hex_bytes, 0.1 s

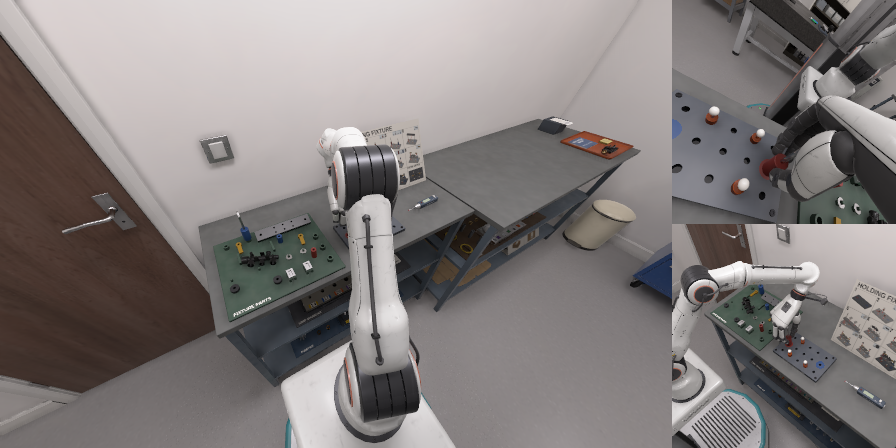R 55 589 588, 1 100 -1, 34 -1 -94, 19, tips 20 45 176, 33 85 178, 8 85 178, -14 61 79, -31 60 72. Base. Head -28 45. Camera 658, 0 70 71, 100 0 0

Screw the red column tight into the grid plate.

8008008007F17FEA6FF84800800800800800800800800800800800800800800800800800800800800
